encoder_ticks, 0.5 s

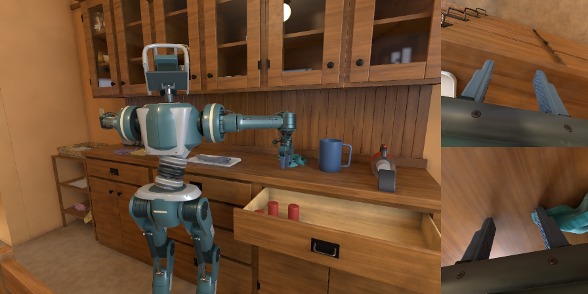R joints 92 84 -107 85 -86 78 -64, 383 -545 200, -5 3 -100, 90 -44 -6, 56. L joints 89 60 -85 117 91 -94 43, 403 246 297, 0 0 -100, 25 97 0, 56. Torso joints 438. Base. Camera -1034 -477 599, 96 21 -20, 21 -98 -3
3096,3001,831,3011,1064,2935,1323,56,3058,2728,1079,3379,3084,983,2534,56,438,0,0,2048

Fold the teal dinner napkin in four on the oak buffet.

3093,3020,832,3038,1057,2940,1309,56,3058,2727,1079,3378,3084,982,2534,56,438,0,0,2048
